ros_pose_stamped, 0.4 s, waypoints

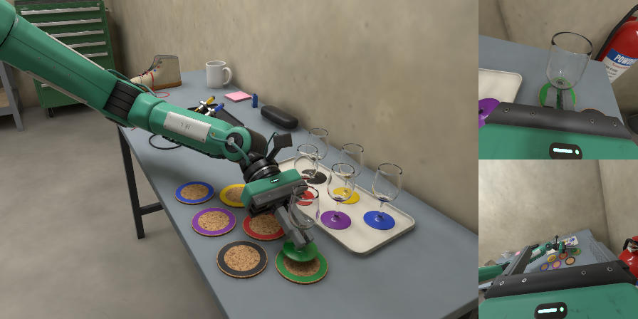R 517 -15 392, 45 89 -7, 86 -46 -23, 110. L 721 378 50, 77 -45 -44, -51 -86 0, 7. Camera 866 -92 468, -43 76 -48, 87 49 -1
right_pose: {position: {x: 0.5165, y: -0.0147, z: 0.3915}, orientation: {x: -0.665, y: -0.307, z: -0.536, w: 0.420}}
right_gripper: {position: 0.1100}
left_pose: {position: {x: 0.7212, y: 0.3779, z: 0.0501}, orientation: {x: 0.819, y: -0.223, z: 0.510, w: 0.138}}
left_gripper: {position: 0.0069}

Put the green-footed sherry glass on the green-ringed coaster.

right_pose: {position: {x: 0.5167, y: -0.0151, z: 0.3914}, orientation: {x: -0.664, y: -0.307, z: -0.537, w: 0.420}}
left_pose: {position: {x: 0.7274, y: 0.3670, z: 0.0363}, orientation: {x: 0.818, y: -0.225, z: 0.511, w: 0.137}}
left_gripper: {position: 0.0000}
